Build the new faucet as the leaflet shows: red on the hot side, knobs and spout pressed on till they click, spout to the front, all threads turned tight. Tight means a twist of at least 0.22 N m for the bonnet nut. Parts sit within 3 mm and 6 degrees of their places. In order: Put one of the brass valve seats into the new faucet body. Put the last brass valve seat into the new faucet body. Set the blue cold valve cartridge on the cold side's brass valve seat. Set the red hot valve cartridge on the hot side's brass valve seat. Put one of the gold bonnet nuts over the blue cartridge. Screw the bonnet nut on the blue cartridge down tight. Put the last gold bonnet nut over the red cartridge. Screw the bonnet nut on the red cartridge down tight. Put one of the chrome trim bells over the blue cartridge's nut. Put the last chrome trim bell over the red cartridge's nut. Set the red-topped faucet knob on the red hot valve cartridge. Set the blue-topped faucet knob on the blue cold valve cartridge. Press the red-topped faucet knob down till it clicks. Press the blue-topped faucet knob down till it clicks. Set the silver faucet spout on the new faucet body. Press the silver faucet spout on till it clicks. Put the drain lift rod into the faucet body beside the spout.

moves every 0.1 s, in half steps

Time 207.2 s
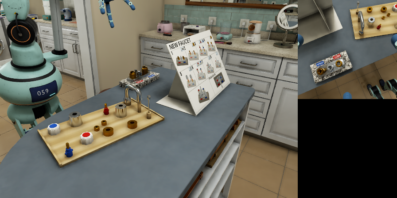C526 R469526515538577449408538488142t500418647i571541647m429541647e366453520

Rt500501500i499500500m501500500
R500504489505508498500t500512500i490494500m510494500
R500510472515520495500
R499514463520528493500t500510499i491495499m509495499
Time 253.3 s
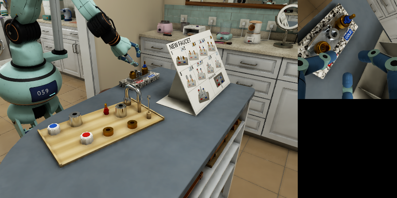C526 R488576507550571549585468459040t500472647i525514646m476514647e401470501

R460506402498510499500
R460508402497512501500
R460510402497510501500
R460512402498510499500
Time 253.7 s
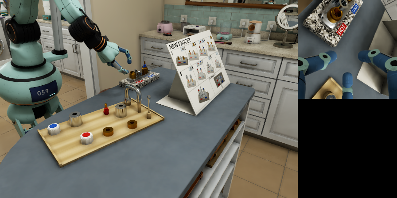C526 R479578485554571544582467453040t500472647i525514646m476514647e397470493

R461516404498510499500
R462518402496508499500
R463522405496508499500
R463526405498510499500
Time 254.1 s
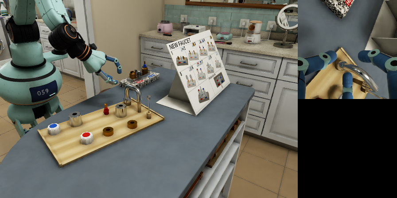C526 R470582463558571539578465448040t500472647i525514646m476514647e395474484

R462532407498510499500
R463538409498508499500
R466546415500508500500
R473554434500506500500
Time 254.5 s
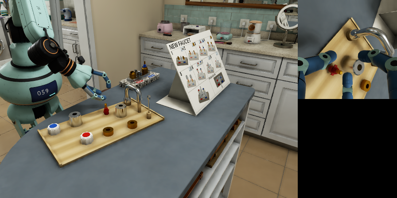C526 R462590443561571535574465443040t500472647i525514646m476514647e393483471

R483552460500504500500
R491532479499504502500
R496510492
hold
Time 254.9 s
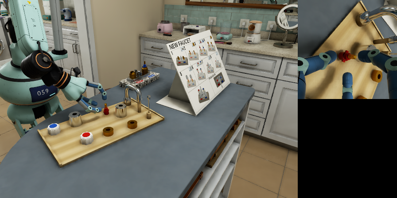C526 R460597437561572534573465441040t500472647i525514646m476514647e394488466

R501500503500500500500
R504502501
R518512504500496500500
R531522507500494500500
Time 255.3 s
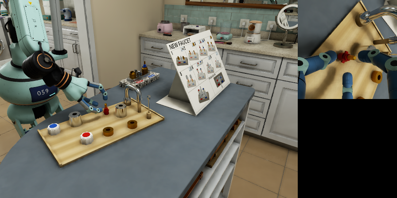C526 R461598437561572535574465442040t500472647i525514646m476514647e395489466

R529526509
R518524509
R511516506
R505510504
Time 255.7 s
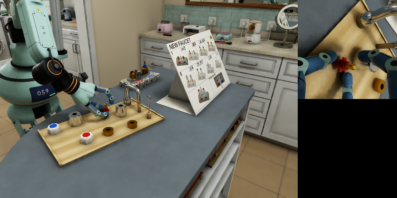C526 R466603439560572536575466443040t500472647i525514646m476514647e398493465

R501506503
hold
hold
Rt500507500m504497500
hold
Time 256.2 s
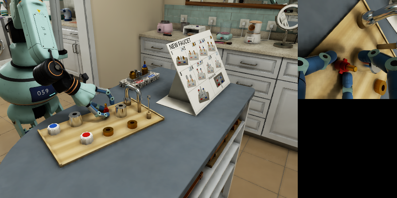C526 R466604439560572536575465443039t500473647i525514646m477514647e399493465

Rt500508500m505497500
Rt500506499m505497500
Rm505497499
Rt500502500m504498500
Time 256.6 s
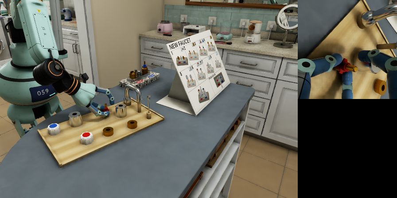C526 R466604439560572536575465443029t500482646i525514646m482510647e399493465

Rm504498499
Rt500502500m505497499
Rt500503499m506496498
Rt500504499m506495498
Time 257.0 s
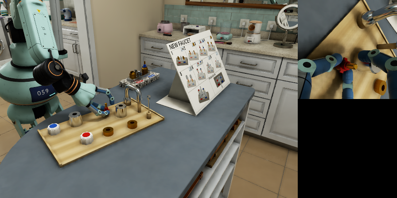C526 R466604439560572536575465443027t500482647i525514646m485510647e399493465

Rt500504498
Rt500505498m505494497
R501496503
R506474513
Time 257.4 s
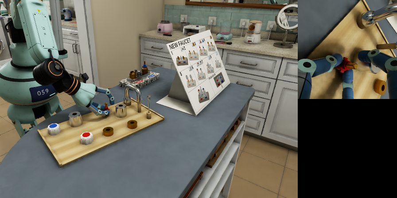C526 R466604439560572536575465443026t500482647i525514646m486509647e399493465

R508452529
R513450556503500499500
R519460580503502499500
R523468588503504499500
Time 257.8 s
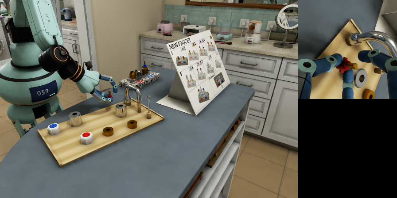C526 R469594451561571536574466442026t500482647i525514646m486509647e398484474

R524472590502504501500
R523474592500504500500
R521474591500506500500
R521476591500506500500
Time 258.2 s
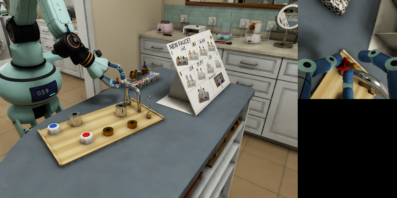C526 R475588471562571533571466439026t500482647i525514646m486509647e398475486

R523478592498504499500
R523480592
R523482592498500499500
R523484592
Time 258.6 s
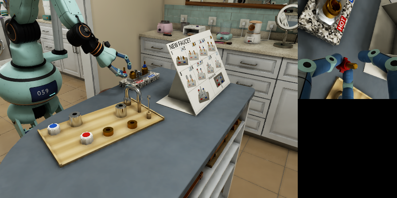C526 R480584492563571531570465438026t500482647i525514646m486509647e397469498

R523486592500498500500
R522490594500494500500
R520498589500492500500
R517514568502494501500
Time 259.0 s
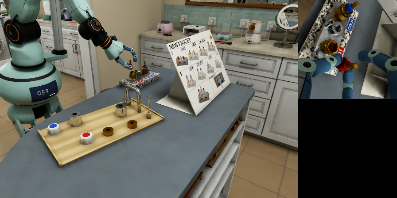C526 R485582512562571533572464441026t500482647i525514646m486509647e398466507

R511524545502496501500
R505518521
R502506507500498500500
hold
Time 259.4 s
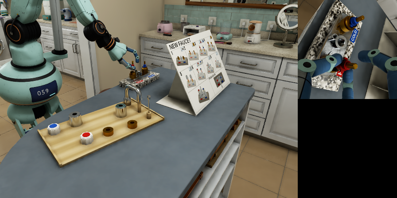C526 R486585518561571534573465442026t500482647i525514646m486509647e402468508

hold
R500504496511508504500
R499506491519516505500
R498508493514512503500
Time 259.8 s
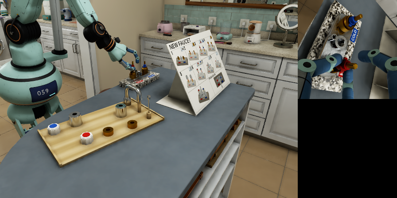C526 R486586518561570536571471435026t500482647i525514646m486509647e402469507

R499508497
R500506500
R500502500
hold
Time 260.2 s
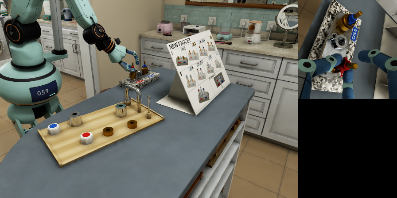C526 R486587517562570536570473434026t500482647i525514646m486509647e403470506

hold
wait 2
R498508499
R498514499
R500510500
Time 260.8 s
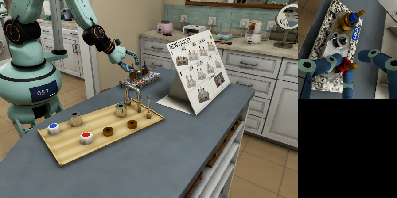C526 R486589517562570536570473434026t500482647i525514646m486509647e404471506

hold
hold
Rt500501500m499499500
Rt500501500m499500500
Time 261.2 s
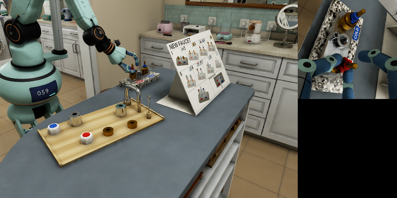C526 R486589517562570536570473434026t500482647i525514646m486510647e405471506

Rt500499500i501501500m499500500
Rt500497500i503502500m498501500
Rt500495499i505503500m496502500
Rt500482499i512507500m482509499
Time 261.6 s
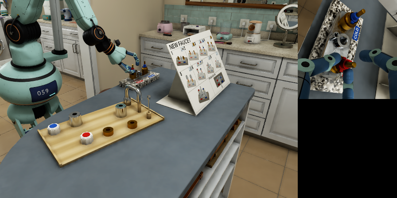C526 R486589517562570536570473434031t500479647i527515646m485511647e404471506

Rt500485499i508505500m479510499
Rt500491500i503502500m488506500
Ri496498500m497501500
hold
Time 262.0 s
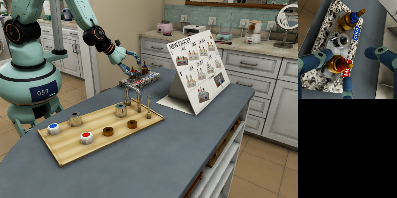C526 R486589517562570536570473434058t500465647i533519647m468519646e405471506

hold
hold
hold
R495462496
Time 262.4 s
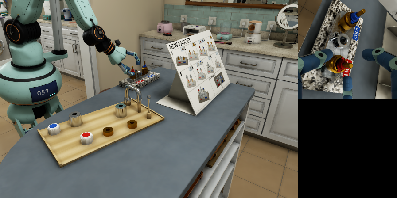C526 R486588517562570536570473434054t500465647i530517647m469518646e405471506

R492426486500504500500
R495430456494514498500
R501452423489526494500
R507468407486532493500
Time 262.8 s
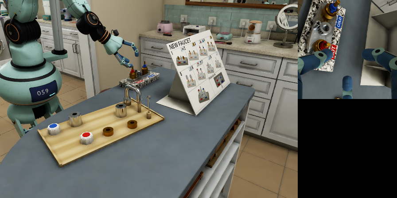C526 R485574505568569524559467426054t500465647i530517647m469518646e393463508

R508476405484534496500
R508480405485534499500
R508484405485536499500
R510488405487536501500
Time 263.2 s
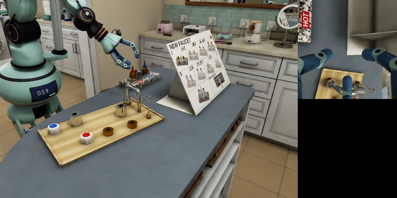C526 R487570483572569499538459417054t500465647i530517647m469518646e389462507

R511490404488538504500
R509492401489538507500
R509496401493538508500
R511502397497538507500
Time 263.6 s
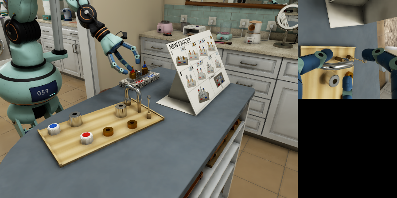C526 R489569461565572475516455412054t500465647i530517647m469518646e391463505

R511506395501538509500
R513512392503536510500
R511520391507534509500
R510534395512532509500
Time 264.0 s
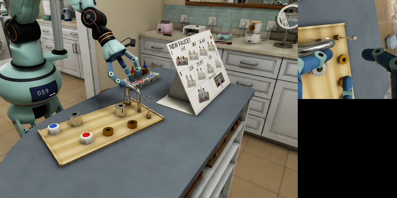C526 R491573438551578464495460408054t500465647i530517647m469518646e399470498

R509548401515528510500
R507566417516522508500
R505580436516518508500
R500582460512512507500
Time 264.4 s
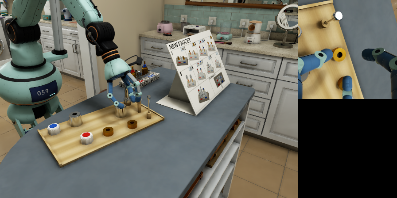C526 R492589422540586467483472406054t500465647i530517647m469518646e409483486

R501570481509508504500
R500540494506504502500
hold
hold
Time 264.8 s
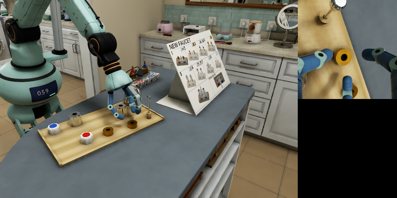C526 R492596421538587469481475405054t500465647i530517647m469518646e412490482

hold
R506516489
R512532479
R513534482
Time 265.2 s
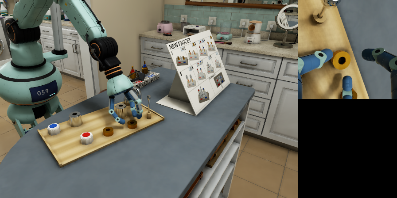C526 R493601418538587469481475405054t500465647i530517647m469518646e414493480

R512526490
R508518495
R506512496
hold
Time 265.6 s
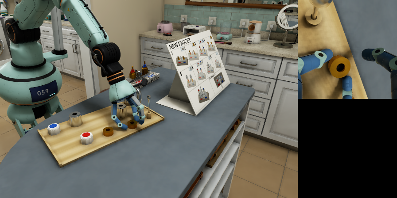C526 R495604417538587469482475405054t500465647i530517647m469518646e416497478

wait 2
Rt500509500m505497501
Rt500508501
Rm505497500
Rt500502500m506496499
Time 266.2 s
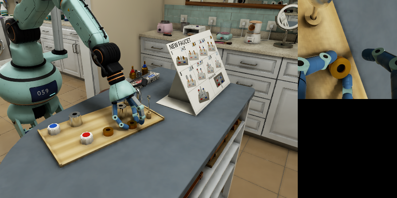C526 R495604417538587469481475405046t500473648i530517647m474515647e416498478

hold
R500500500t500502500m506496499
Rm506496499
Rm506496499
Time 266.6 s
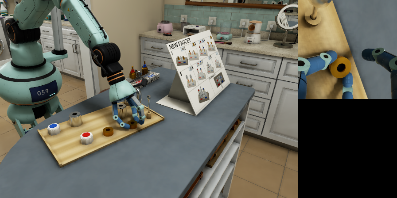C526 R495604417538587469481475405043t500473648i530517647m477514647e416498478

Rm506495499
Rm506494498
Rm506493497
hold
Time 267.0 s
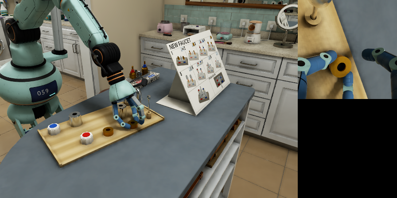C526 R495604417538587469481475405043t500472648i530517647m479514647e416497478

R500494500
R500464504499498497500
R502430511497498497500
R501412530497494497500
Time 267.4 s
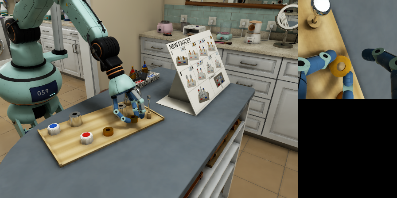C526 R495596418540586469482474405042t500471649i530517647m480513647e414492480

R503414548497490497500
R503424565497488497500
R505436579498484499500
R505448589500482500500
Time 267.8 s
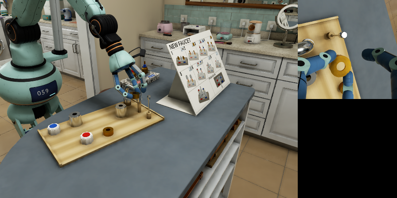C526 R496579432545584471490472405042t500471649i530517647m480513647e407479490

R505458594500482500500
R507464596500480500500
R506470598502478501500
R505478600502478501500
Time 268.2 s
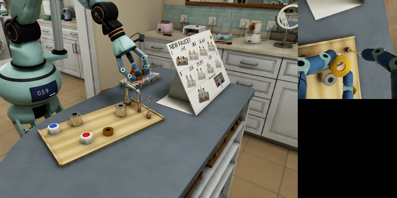C526 R497571453549584477505471404042t500471649i530517647m480513647e402471500

R507482601501478503500
R507486601501476503500
R506488603502474501500
R506490605502474501500
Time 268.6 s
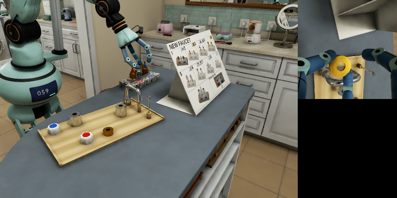C526 R499568476552585486522471407042t500471649i530517647m480513647e398466507

R506494603502476501500
R506498603502476501500
R506500603501474503500
R506504603501474503500
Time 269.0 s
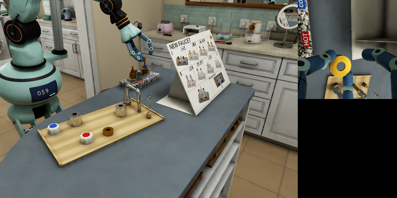C526 R500567499552585496539472412042t500471649i530517647m480513647e397464513

R506506603502474501500
R506510603502476501500
R507514601502476501500
R505520600503476503500
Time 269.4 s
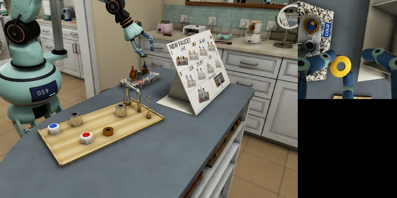C526 R502569522551586506555473421042t500471649i530517647m480513647e399465518

R505528594503478503500
R503538572501484503500
R502544546500490504500
R500528522501494503500
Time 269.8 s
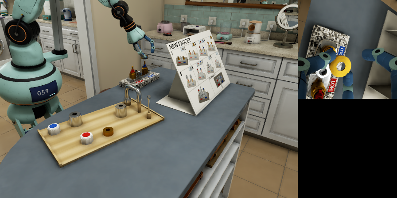C526 R502577538547587513565475428042t500471649i530517647m480513647e405468522

R502508507
hold
hold
R501502498509500505500
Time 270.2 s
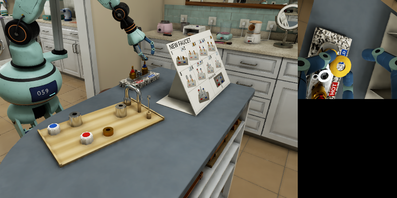C526 R502578539547587514566475429042t500471649i530517647m480513647e406469522

R501504498516500508500
R501504498521500508500
R501504498519500507500
R500518500511500504500
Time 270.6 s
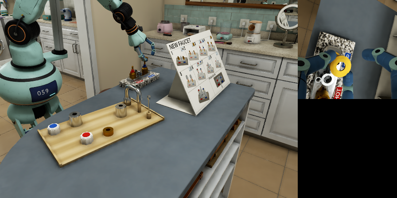C526 R503579539542587525567489427042t500471649i530517647m480513647e408471520

R498534499
R499536502
R499532502
R498526499
